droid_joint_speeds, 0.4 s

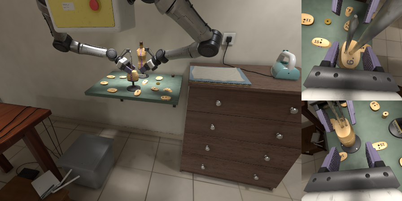R joints 28 48 -74 110 80 -26 134, 356 -91 984, 12 81 -57, 99 -15 0, 62. L joints 38 36 -85 104 76 -27 138, 348 2 974, -1 -81 -58, -100 1 0, 58. Torso joints 573. Base. Camera -642 -407 1340, 83 23 -51, 25 -97 -3

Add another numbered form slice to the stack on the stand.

[-0.19, 0.15, -0.01, -0.14, 0.09, 0.37, -0.12, 0.38, 0.05, 0.35, 0.05, 0.20, 0.25, -0.04, -0.19, 0.38, -0.003, 0.000, 0.000, 0.000]
